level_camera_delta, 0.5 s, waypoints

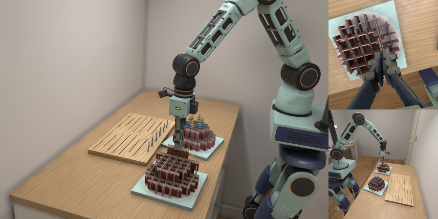R 83 529 993, 0 100 1, 36 -1 93, 1. Base. Camera 669, 2 37 93, 100 -6 0

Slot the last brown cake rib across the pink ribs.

R500512500500499500499 B500500500
